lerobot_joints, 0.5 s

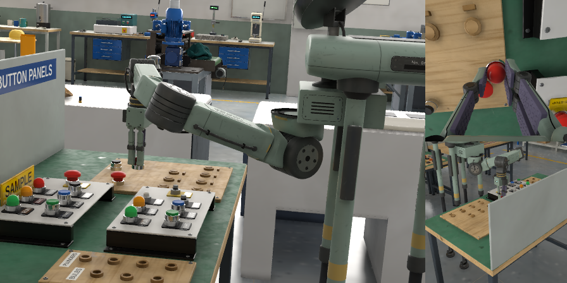R joints -38 109 79 107 69 94 115, 659 -151 95, 1 0 -100, 12 99 0, 26. Torso joints 619. Base. Camera 253 1642 532, 11 -97 -20, -99 -12 6
{"j1.pos": -37.9, "j2.pos": 109.0, "j3.pos": 78.8, "j4.pos": 107.0, "j5.pos": 69.0, "j6.pos": 94.2, "j7.pos": 115.1, "grip.pos": 22, "t1.pos": 618.8, "forward.pos": 0.0, "left.pos": 0.0, "turn_left.pos": 0.0}

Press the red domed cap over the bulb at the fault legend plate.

{"j1.pos": -59.1, "j2.pos": 107.6, "j3.pos": 71.7, "j4.pos": 117.8, "j5.pos": 65.9, "j6.pos": 97.1, "j7.pos": 120.0, "grip.pos": 0, "t1.pos": 619.8, "forward.pos": -0.1, "left.pos": 0.0, "turn_left.pos": 0.0}
